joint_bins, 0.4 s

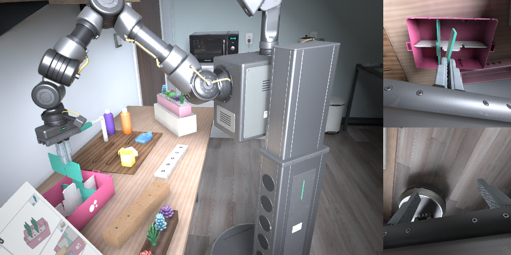R joints 97 53 -110 98 -75 2 134, 505 -417 36, 0 0 -100, 0 -100 0, 110. L joints 155 37 85 108 35 32 137, 108 709 195, 1 0 -100, -53 85 -1, 3. Torso joints 632. Camera -721 677 604, 83 -39 -40, -44 -90 -4

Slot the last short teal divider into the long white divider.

128 128 128 128 128 128 128 255 134 147 113 113 134 128 153 10 128
